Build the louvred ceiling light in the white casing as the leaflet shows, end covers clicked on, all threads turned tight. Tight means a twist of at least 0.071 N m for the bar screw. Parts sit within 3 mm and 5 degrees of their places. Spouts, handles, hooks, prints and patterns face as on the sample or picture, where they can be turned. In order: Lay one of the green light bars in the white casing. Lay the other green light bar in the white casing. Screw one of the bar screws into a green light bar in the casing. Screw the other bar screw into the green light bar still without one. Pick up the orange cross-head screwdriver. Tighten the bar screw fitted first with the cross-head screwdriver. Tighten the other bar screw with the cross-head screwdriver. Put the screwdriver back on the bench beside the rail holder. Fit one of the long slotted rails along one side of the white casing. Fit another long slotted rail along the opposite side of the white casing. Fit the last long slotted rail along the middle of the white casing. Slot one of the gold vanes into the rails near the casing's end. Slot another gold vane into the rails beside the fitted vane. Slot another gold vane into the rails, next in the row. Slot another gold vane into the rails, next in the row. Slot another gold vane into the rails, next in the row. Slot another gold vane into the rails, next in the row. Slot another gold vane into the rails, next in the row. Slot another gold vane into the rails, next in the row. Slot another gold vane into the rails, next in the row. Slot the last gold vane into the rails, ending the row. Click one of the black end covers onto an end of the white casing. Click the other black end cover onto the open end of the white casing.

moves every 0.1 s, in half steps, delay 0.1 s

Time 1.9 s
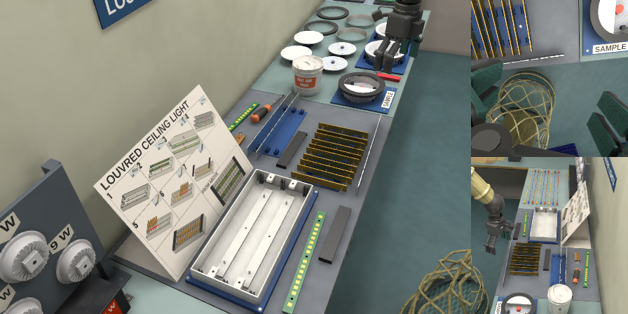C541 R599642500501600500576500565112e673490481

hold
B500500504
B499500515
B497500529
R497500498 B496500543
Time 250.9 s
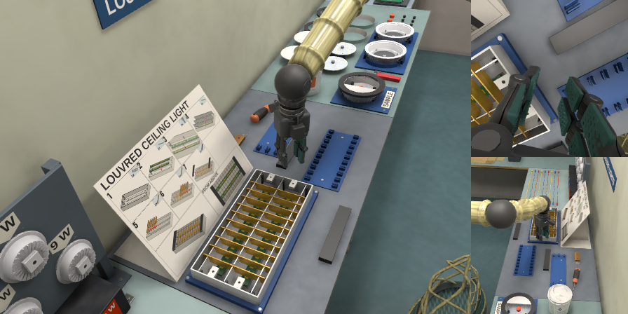C541 R523683455500600500597500523036e602576534

R506498539500538500500
R506498539500538500504
R506498539500538500500
R503498540500538500504
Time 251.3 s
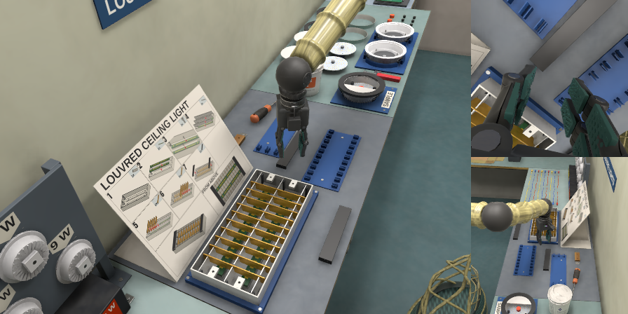C541 R524683464500600500600500494046e607575538

R505500538500538500500
R506500539501538498506
R507498538501536498500
R505498534500534500500e521502515
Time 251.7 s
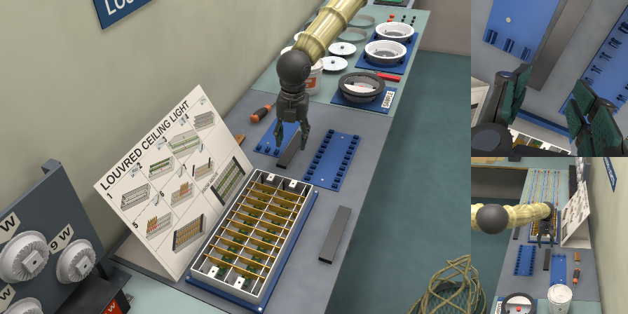C541 R526683473500600500594500466056e612574541

R503498525500526500500e518504513
R503500518500516500500
hold
hold
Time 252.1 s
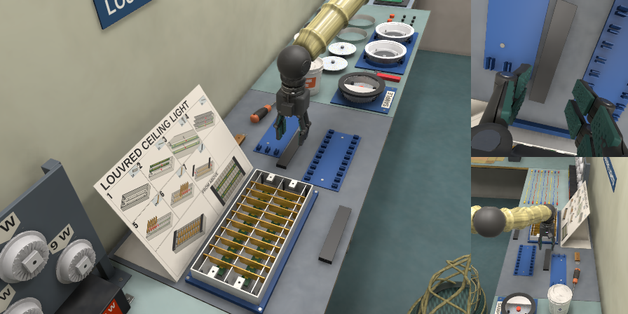C541 R526683477500600499588500453056e615575543

hold
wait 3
R498498499
R497498498
hold
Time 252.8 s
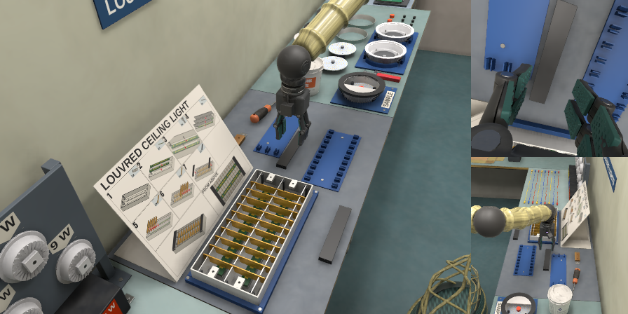C541 R526682477500600500589500454056e614575543

hold
R501500498
hold
R501504503
R504512509500502500500
R506526520500502500488
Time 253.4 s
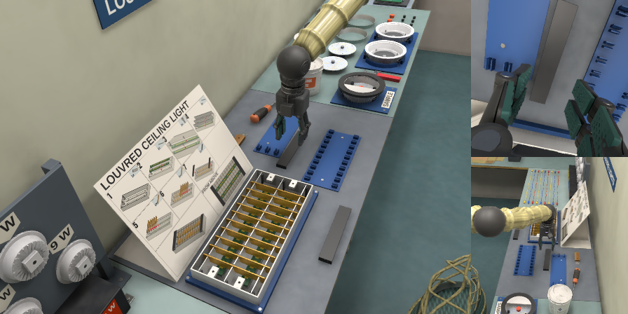C541 R526684478500600500588500453056e615575543

R509542531
R510552530
R506550518
R501540506
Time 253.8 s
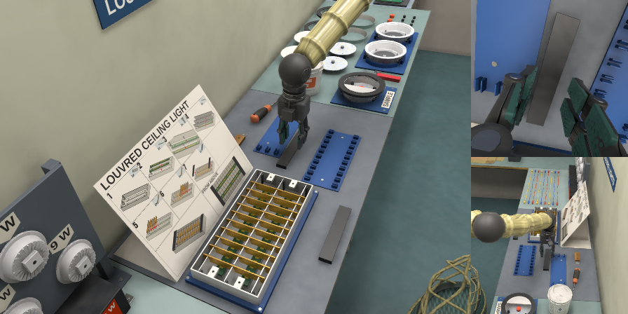C541 R528694483500600499588500453044e616580545

R500530500
R501520498
hold
R500500500
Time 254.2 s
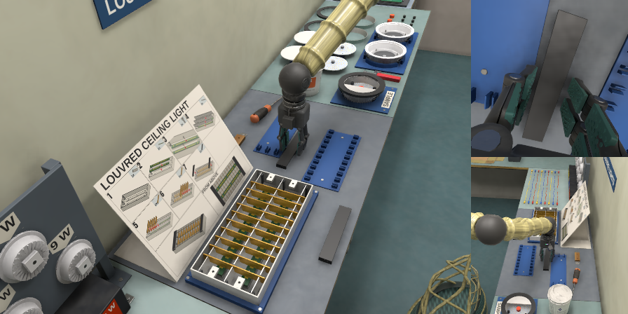C541 R528699483500600500588500453044e615583545

R500498500500502500460
R500498500500502500460
R498500499500500500460
R501500498500500500469
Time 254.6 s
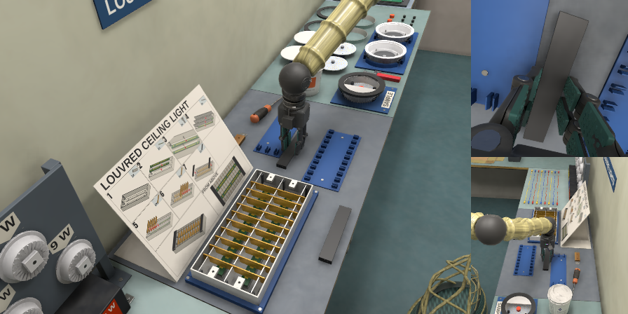C541 R528698483500600500588500452031e615582545

R501498498
R499484497
R499466497
R500440500
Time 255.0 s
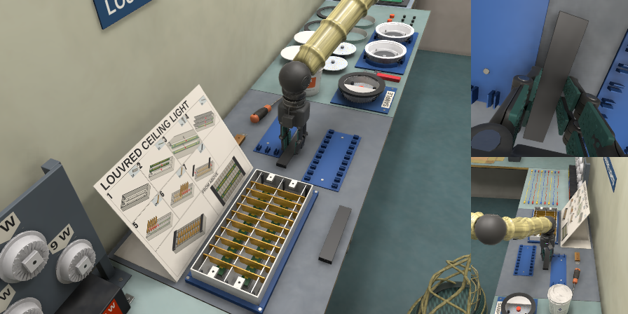C541 R528695483500600500588500452031e616581545

R501426498500496500500
R499432490500484500500
R497454479501474498500
R494478472501466498500e488500493
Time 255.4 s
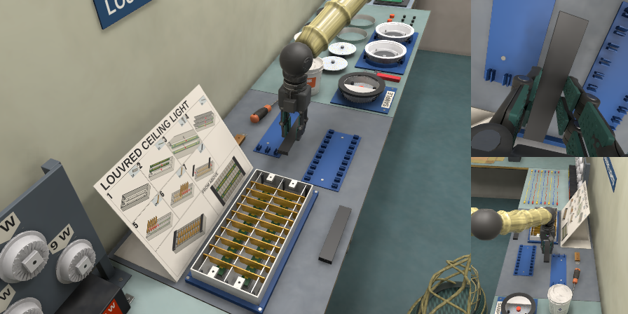C541 R527681480500600500594500465031e618574545

R493494470500462500500e487508494
R495500471500462500500
R494498472500462500500
R494498472500462500500
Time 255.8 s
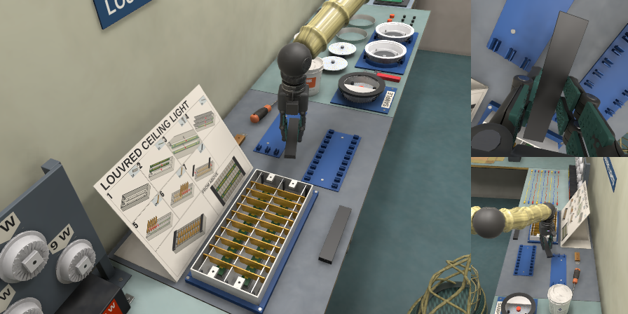C541 R526681474500600500600500493031e614575543

R495500474500464500500
R496500472500464500500
R495500471500462500500
R493500470500462500500
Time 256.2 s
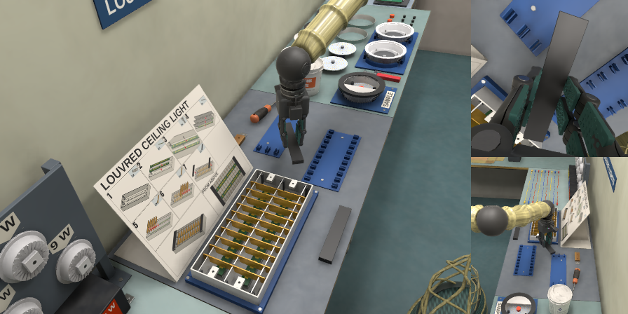C541 R525681468500600500598500522031e611576540

R493500470500462500500
R495500474500462500500
R495498474500462500500
R494498472499462502500
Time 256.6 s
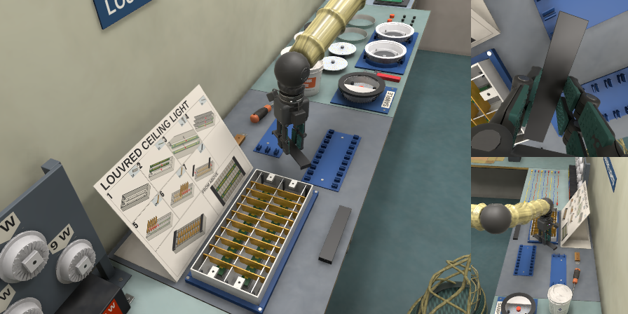C541 R524681463501600500589500546031e607576538

R494498472499464502500
R495500471500464500500
R495500471502462501500
R494500472502462501500
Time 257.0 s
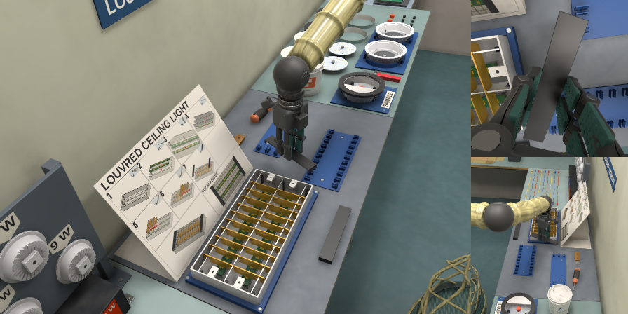C541 R522681456500600500570500572031e603577535

R494500472500462500500
R495502474500464500500
R494504475500468500500
R495506481500476500500
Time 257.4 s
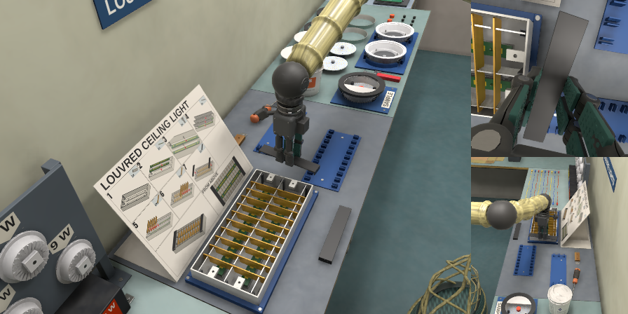C541 R521681451500600500551500586031e599578532

R497510489500484500500
hold
R501502498
R499498497
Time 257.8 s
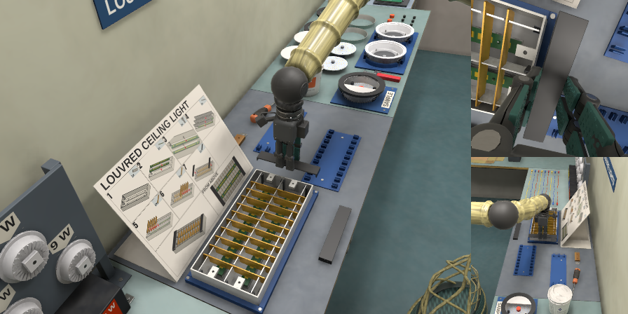C541 R521683450500600500545500589031e598579531

hold
hold
R495500490
R489502476
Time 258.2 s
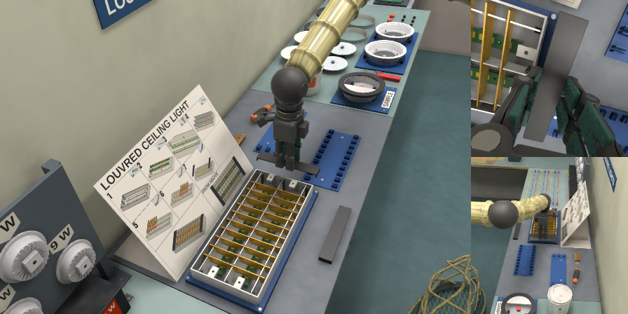C541 R520682449500600500545500589031e597579530

R480504460e469510471
R477508453500498500500
R483518466
R491526480
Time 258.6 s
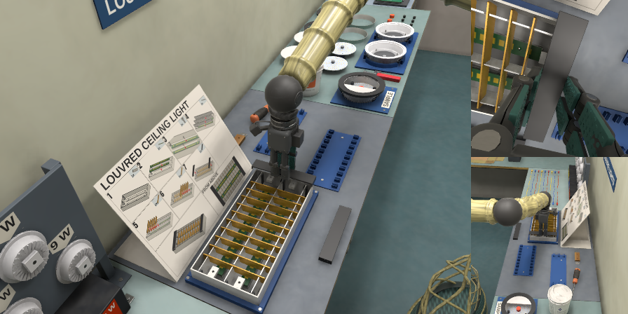C541 R516685440500600500544500590031e591581524

R497524493
R498518499
R501510498
hold
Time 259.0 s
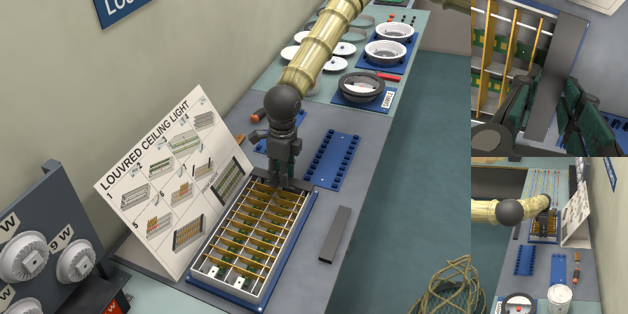C541 R516689440500600500545500590031e590583523

hold
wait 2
R500506500
R500514500
R500524500
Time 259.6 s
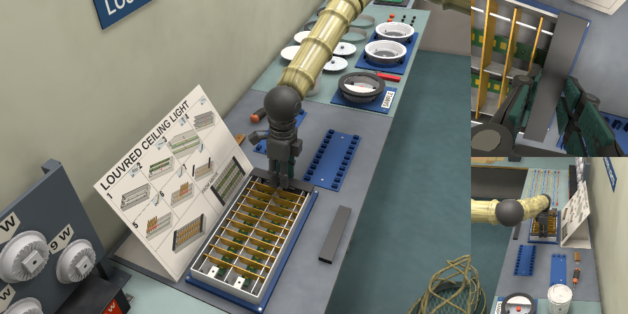C541 R516689440500600500545500590031e589583523

R500534500
R500542500
R500548500
R500550500
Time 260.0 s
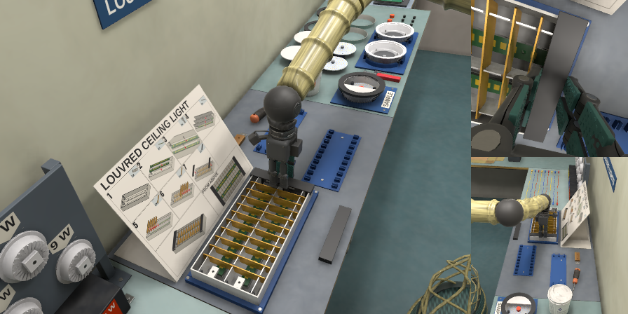C541 R516689440500600500545500590031e589584523

R498546499
R498536499
R498524499
R499512497
R499502497
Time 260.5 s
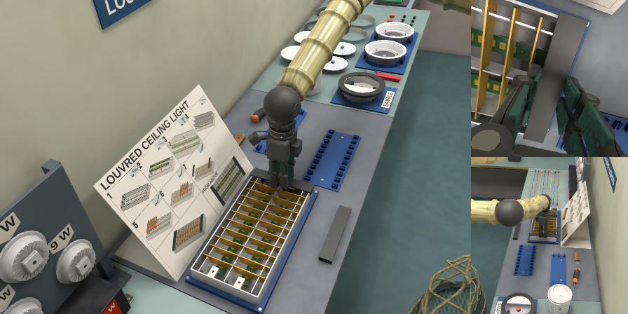C541 R516689440500600500545500590031e589583523

R499496497
R499490497
R500490500
hold
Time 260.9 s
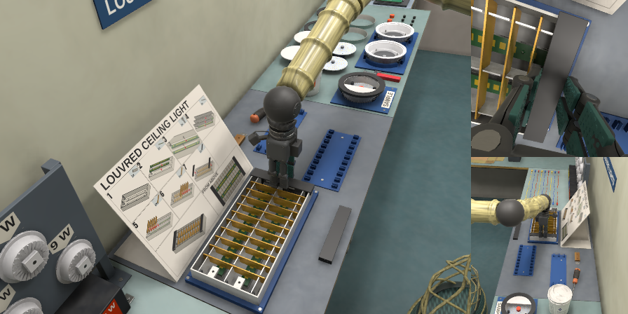C541 R516689440500600500545500590031e589583523

hold
R500496500
R500500500500500500510
R500500500500500500507
hold
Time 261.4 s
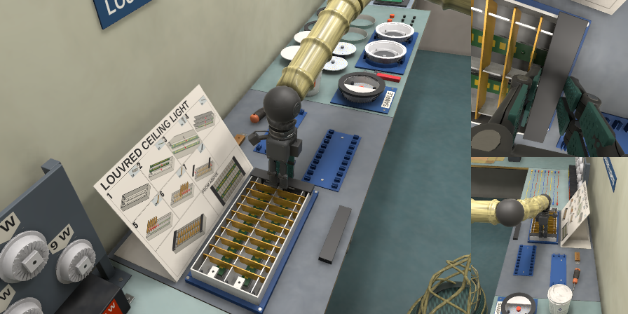C541 R516689440500600500545500589038e589583523

hold
R501500498
R502488497
R503474495500504500500
R509470485500516500500
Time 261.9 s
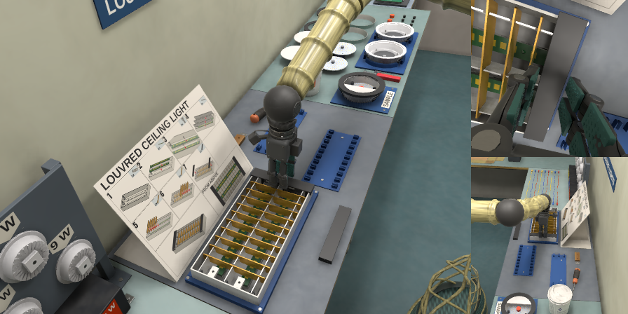C541 R516686439500600500546500589038e590581523

R517476473500528500500
R522486464500534500500
R523496463500536500505
R523500463500536500500e490496486
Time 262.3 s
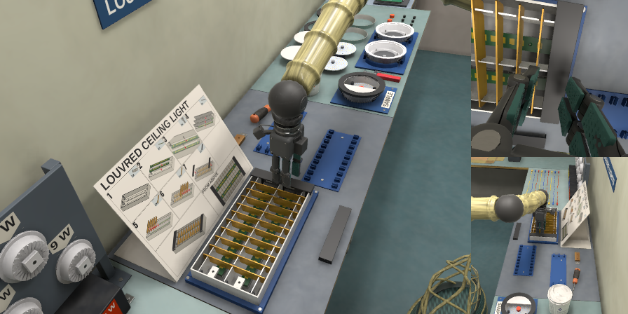C541 R520683432500600500565500576042e589577521

R523500463500538500500
R523500463500538500500
R524500461500536500500
R523498463500536500500
